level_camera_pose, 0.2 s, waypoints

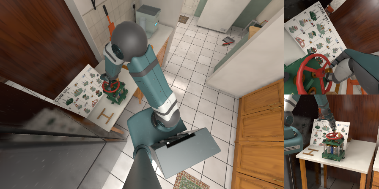R -279 672 449, 8 97 23, -92 -2 39, 7, tips 15 31 124, 15 62 125, 7 45 63. Base. Camera 929, 0 90 44, 100 0 0
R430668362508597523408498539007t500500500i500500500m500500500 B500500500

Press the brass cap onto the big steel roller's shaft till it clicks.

R430670362508597523408498539000t501513497i502487496m500499500
